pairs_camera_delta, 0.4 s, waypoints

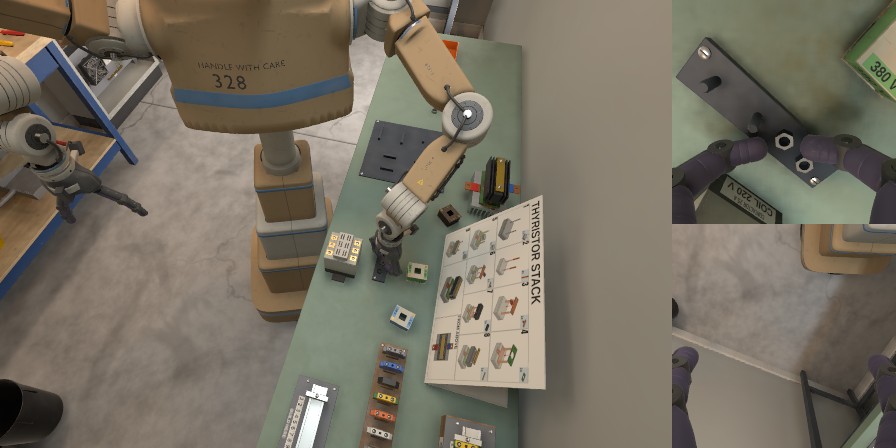R -488 -20 749, 1 52 86, 99 -10 5, 126, tips 0 -74 146, 0 74 147. L 133 108 994, 0 51 86, 52 74 -44, 22, tips 0 19 130, 0 -19 131. Base. Camera 918, -1 -52 -86

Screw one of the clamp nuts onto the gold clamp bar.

R: position x=+0 y=+0 z=+0 rotation rx=+0.0 ry=+0.0 rz=+0.0 | L: position x=+0 y=+4 z=+6 rotation rx=-0.2 ry=+0.0 rz=+0.0 grip=+1 thumb thumb_x=+0 thumb_y=+0 thumb_z=+0 index index_x=+0 index_y=+0 index_z=+0 | base forward=+0 left=+0 turn_left=+0.0
